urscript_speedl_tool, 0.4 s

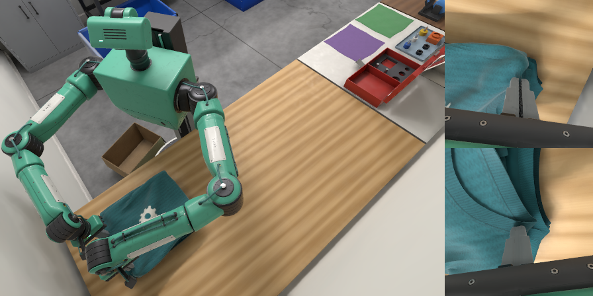R -513 995 232, 15 98 12, -75 20 -63, 0. L -375 937 112, -1 100 0, -78 -1 -63, 2. Base. Camera 1900, -6 86 51, 100 7 0

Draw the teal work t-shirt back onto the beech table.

speedl(in_tool([0.000, -0.003, 0.001, 0.00, 0.00, 0.00]), a=5) # right
rq_move(251) # right
speedl(in_tool([0.000, 0.000, 0.000, 0.00, 0.00, 0.00]), a=5) # left
rq_move(254) # left
set_base([0.000, 0.000, 0.000])
